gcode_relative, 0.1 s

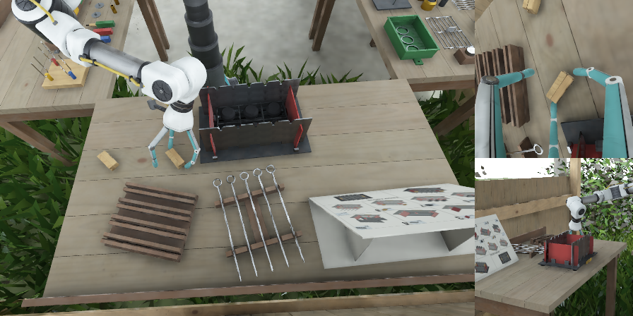R 610 -288 25, 16 -44 -89, -30 83 -46, 95, tips 0 -54 199, 47 27 200, -47 27 200. Base. Camera 1012 -189 697, -43 13 -89, 36 93 -4

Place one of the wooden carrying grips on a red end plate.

G91 G1 X0.0 Y0.0 Z0.0 A0.0 B0.0 C0.0 S76.9
